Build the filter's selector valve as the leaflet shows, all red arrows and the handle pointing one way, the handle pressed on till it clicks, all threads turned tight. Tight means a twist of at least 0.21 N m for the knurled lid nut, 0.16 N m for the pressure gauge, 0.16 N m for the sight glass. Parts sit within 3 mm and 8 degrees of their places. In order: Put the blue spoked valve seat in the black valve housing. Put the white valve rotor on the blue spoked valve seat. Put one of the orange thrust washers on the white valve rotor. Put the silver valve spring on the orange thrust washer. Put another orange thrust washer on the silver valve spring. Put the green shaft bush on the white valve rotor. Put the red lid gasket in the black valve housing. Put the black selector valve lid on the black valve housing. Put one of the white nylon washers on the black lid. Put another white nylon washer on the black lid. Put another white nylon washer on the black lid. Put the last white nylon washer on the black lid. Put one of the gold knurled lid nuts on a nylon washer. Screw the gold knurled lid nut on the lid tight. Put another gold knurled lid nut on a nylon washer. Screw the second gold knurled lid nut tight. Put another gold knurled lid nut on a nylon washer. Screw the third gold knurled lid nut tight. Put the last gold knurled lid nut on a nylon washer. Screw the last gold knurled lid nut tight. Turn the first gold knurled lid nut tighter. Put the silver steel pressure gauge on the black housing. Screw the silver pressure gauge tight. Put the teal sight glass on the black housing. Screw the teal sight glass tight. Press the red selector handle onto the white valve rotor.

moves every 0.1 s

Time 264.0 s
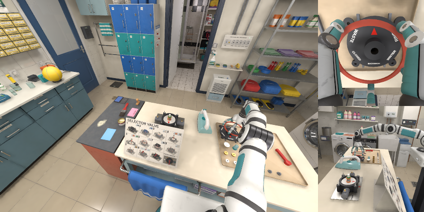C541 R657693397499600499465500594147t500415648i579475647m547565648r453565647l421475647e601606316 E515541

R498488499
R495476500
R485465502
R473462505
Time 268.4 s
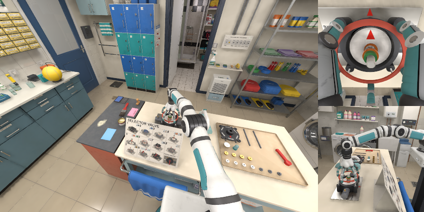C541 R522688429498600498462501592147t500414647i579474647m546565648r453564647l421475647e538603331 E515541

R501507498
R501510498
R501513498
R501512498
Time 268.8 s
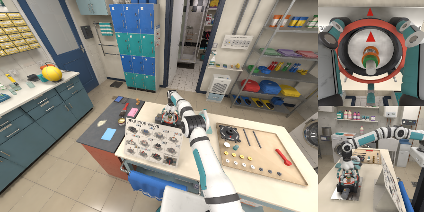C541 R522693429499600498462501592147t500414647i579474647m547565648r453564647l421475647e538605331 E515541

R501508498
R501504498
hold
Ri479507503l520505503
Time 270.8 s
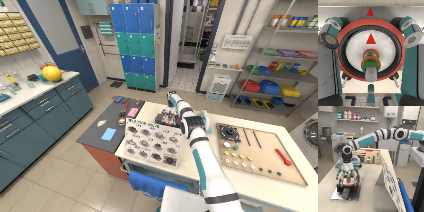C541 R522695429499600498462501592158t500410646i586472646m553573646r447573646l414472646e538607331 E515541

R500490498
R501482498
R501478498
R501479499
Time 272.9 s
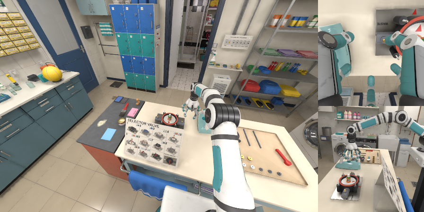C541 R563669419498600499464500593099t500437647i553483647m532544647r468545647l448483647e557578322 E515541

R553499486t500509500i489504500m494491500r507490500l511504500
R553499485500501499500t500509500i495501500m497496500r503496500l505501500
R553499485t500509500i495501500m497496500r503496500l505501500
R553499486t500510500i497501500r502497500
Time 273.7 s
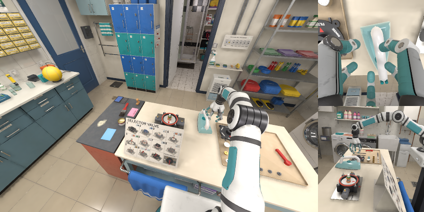C541 R611669407498600499466500594067t500454646i538487646m523532646r477532646l462488646e576577317 E515541

R552499486t500500501i502500500m501502500r499502500l498499500
R552499486t500502500i502500500m501502500r499502500l498499500
R553499486500501500500i501500500
R552499486t500502500
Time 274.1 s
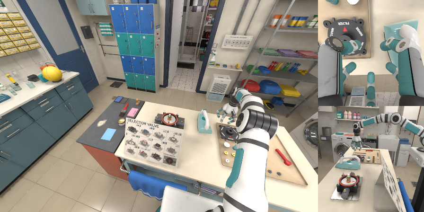C541 R634669402498600499467501594070t500456646i540487646m525534646r475534646l460487646e587582315 E515541

R550503486
R546508487
R536522490500501499500
R526536493
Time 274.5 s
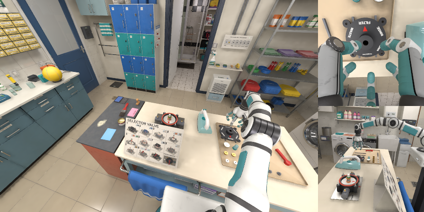C541 R651676398499600499468501595069t500457647i540487646m525534646r475535646l460486646e596592315 E515541

R516545495
R509546496
R503537498
R500525499
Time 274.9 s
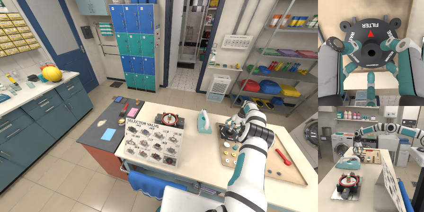C541 R655693397499600498468501595069t500457647i540487646m525534646r475535646l460486646e600603316 E515541

R499512499
R498503499501500500500
R499498499
hold
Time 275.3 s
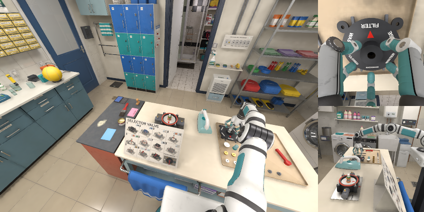C541 R655696397499600499468500595069t500457647i540487646m525534646r475535646l460486646e600604317 E515541

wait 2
R498499499
hold
R498499500
hold
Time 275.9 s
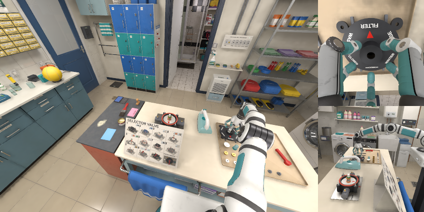C541 R655696397499600499468500595069t500457647i540487646m525534646r475535646l460486646e600604317 E515541

hold
hold
R499503499
R499507499
R499513500
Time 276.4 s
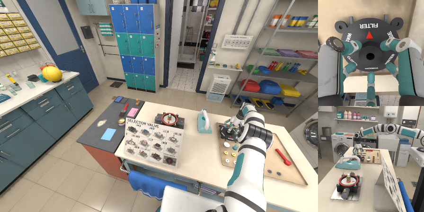C541 R654698397499600499468500595069t500457647i540487646m525534646r475535646l460486646e600605317 E515541

R499516500
R499517499
R500512499
R499507498
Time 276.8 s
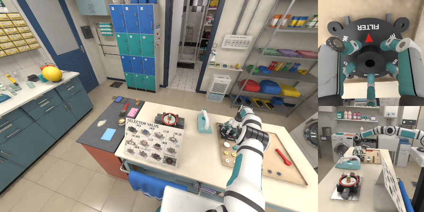C541 R654705397499600499468500595069t500457647i540487646m525534646r475535646l460486646e600610318 E515541

hold
hold
Rt500502500i499500500m500499500r500499500l501501500
Rt500505500i496501500m498497500r502496500l504502500
Rt500505500
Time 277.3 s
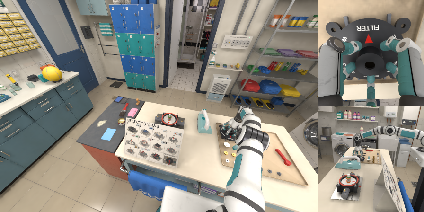C541 R654706397499600499468500595068t500458647i540487646m525534646r475534646l460487646e600610318 E515541

Rt500505500i496501500m498497500r503497500l504501500
Rt500505500i496501500m498497500r503497500l504501500
Rt500505500i496501500m498497500r503497500l504501500
Rt500505500i496502500m498497500r502497500l504501500
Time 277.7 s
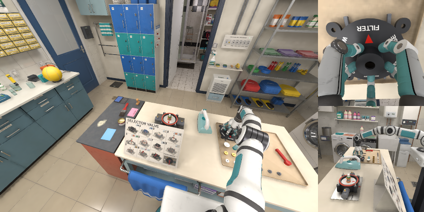C541 R654706397499600499468500595057t500465647i535489646m522530646r479530646l465489646e600610318 E515541

Rt500499499i496502500m498497500r502497500l504501500
Ri496502500m498497500r499500500l504501500
Ri496501500m498497500l499500500
Rt500499500i500499500m498497500r499501500
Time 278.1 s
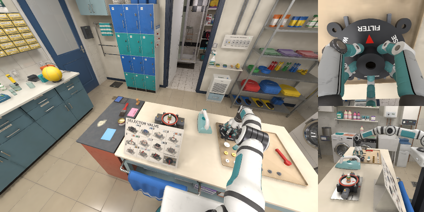C541 R654705397499600499468500595055t500464646i531490647m520527646r478529647l467489647e600610318 E515541

R500499499i498500499m499500500r501499499l502501499
R500499499t500510497i485505494m492489495r510487495l516505494
Rt500520492i472509486m484478487r518476487l529510486
Rt500525488i465512478m479471479r522470480l536512479
hold
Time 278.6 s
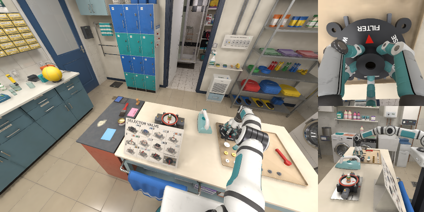C541 R654706397499600499468500595049t500467645i530490646m519525646r480527646l469490646e600611318 E515541

Rm479473480
Rr520473481
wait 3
R499490499
R499481499
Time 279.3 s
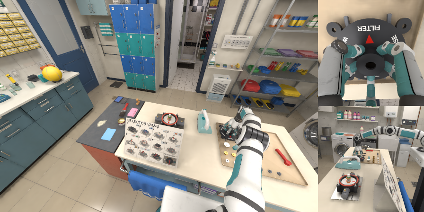C541 R654705397499600499468500595048t500467645i530491646m519525645r481526645l469490646e600610317 E515541

R499472498
R499466497
R499460497
R498459497
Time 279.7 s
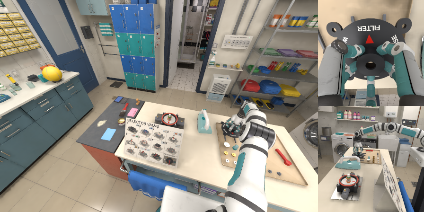C541 R654691397499600500468500595048t500467645i530491646m519525645r480526645l469490646e599600316 E515541

R497460497
R497460497i465510478m479474480r521473480
R498460497
R498462497
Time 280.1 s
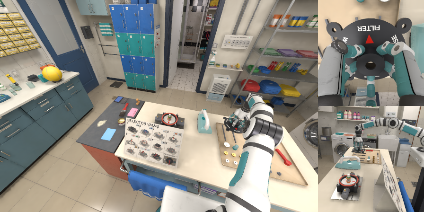C541 R653674396499600500468500595048t500467645i530490646m519525645r481526645l469490646e597591314 E515541

R499469497
R499478498
R499488499
R499495499
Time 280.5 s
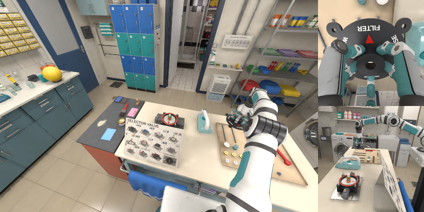C541 R653665396499600500468500595048t500467645i530490646m519525645r481526645l469490646e597588313 E515541

hold
hold
B500501500
B501507500
B502520500
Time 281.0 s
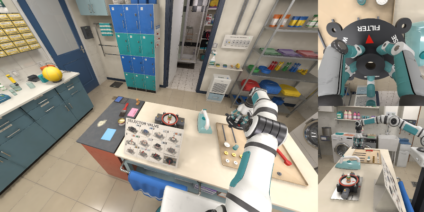C541 R653665396499600500468500595048t500467645i530490646m519525645r481526645l469490646e596588313 E515541

Ri465510479r522473481 B504534500
B505546501
B506554501
B506559501
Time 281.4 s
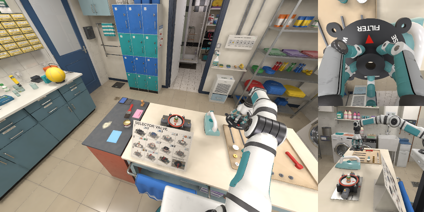C541 R652665396499600499468500595048t500467645i530490646m519525645r481527645l469490646e596588313 E515541

B506561501
B506558501
B505552500
B504543500
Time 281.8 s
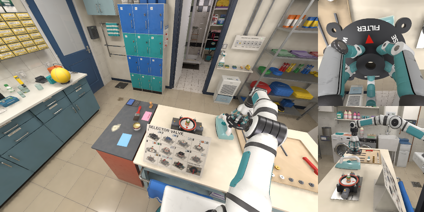C542 R653665396499600499468500595048t500467645i530490646m519525645r481527645l469490646e597588312 E515541

B503531500
Rt500522489m478475480 B502516501
hold
R503499498
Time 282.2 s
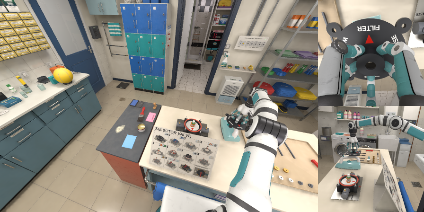C542 R654665395499600499468500595048t500467645i530490646m519525645r481527645l469490646e598588312 E515541

hold
hold
hold
hold
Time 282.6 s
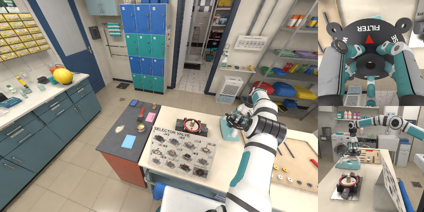C541 R653665396499600499468500595048t500467645i530490646m519525645r481527645l469490646e597588313 E515541

hold
hold
E492501
E469502
E436504
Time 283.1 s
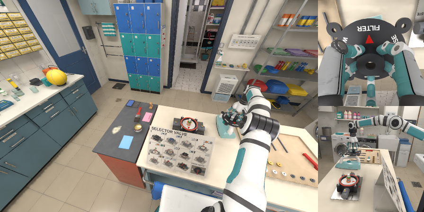C542 R642665406499600499462500592048t500467645i530490646m519525645r481527645l469490646e591588319 E511542

E402506
E379508
E370508
E379508
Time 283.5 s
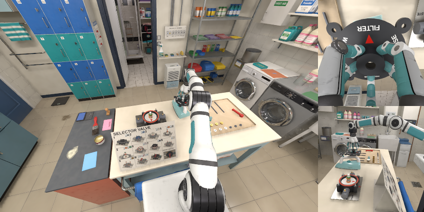C543 R555664450499600499427500568048t500467645i530490646m519525645r481527645l469490646e545587350 E487543

E403506
E438504
Rm477475481r522473480l535511479
hold
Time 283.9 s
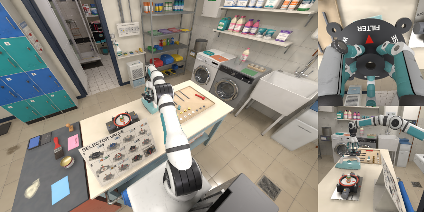C545 R477664456500600499408500539048t500467645i530490646m519525645r481527645l469490646e502587359 E467544

hold
hold
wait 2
R497490496
R491482491
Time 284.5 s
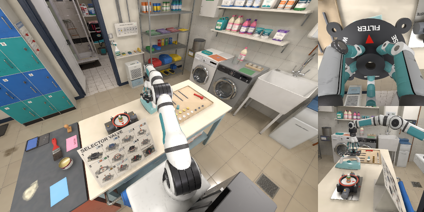C545 R475663456500600499408500539048t500467645i530490646m519525645r481527645l469490646e500586358 E467544

R479481481
R468486472
R461491467
R459495466
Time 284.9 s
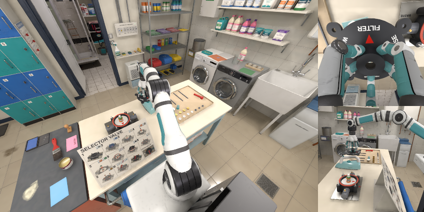C545 R463657446500600499408500539048t500467645i530490646m519525645r481527645l469490646e496576351 E467544

R459498466
R459500466
R459501466
R459502466
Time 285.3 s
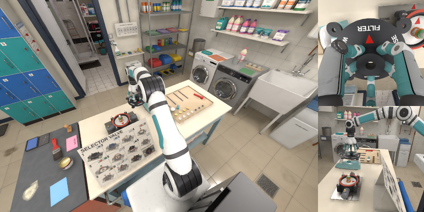C545 R445658431500600499408500539048t500467645i530490646m518525645r481527645l469490646e489569343 E467544

R460503466
R460504466499499501500
R460506466
R461509467
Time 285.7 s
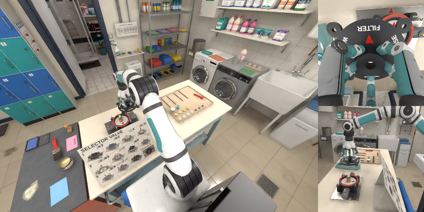C545 R427660417500600498407500538048t500467645i530490646m518525645r481527645l469490646e482566337 E467544

R463515469
R466522472
R475531479
R486537487
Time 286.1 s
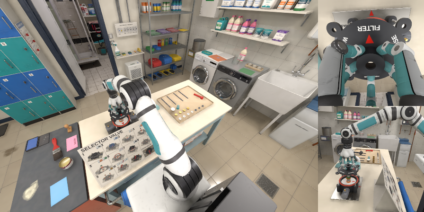C544 R413670405500600498407500538048t500467645i530490646m518525645r481527645l469490646e475569334 E467544

R496533495
R500523498
R502511499
hold
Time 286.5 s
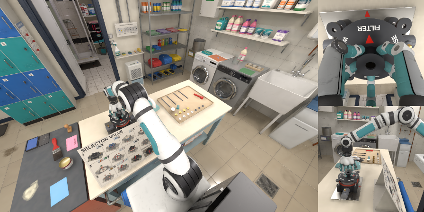C545 R411682404500600498407500538048t500467645i530490646m518525645r481527645l469490646e472573336 E467544

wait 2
R501498500
hold
R502498500
R502498501
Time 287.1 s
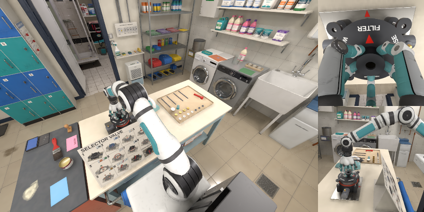C545 R411681404499600498407500538048t500467645i530490646m518525645r481527645l469490646e472573336 E467544

hold
hold
hold
R502501500
R503505500
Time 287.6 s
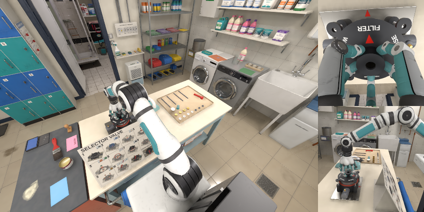C545 R411682404499600498407500538048t500467645i530490646m518525645r481527645l469490646e472574336 E467544

R503507501501500499500
R502508500
R501509499500500500500t501522490i465510478l534512479
R501511499
